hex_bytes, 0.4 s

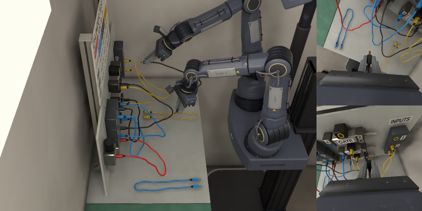R -44 1105 1398, -70 71 3, 6 2 100, 13. L 94 1179 1161, -20 98 4, -38 -11 92, 13. Base. Camera 1466, 0 71 71, 100 0 0

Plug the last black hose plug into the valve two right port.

87D7089D88AD8787D4FFFB9483B86076FBCDA45FF2800800800
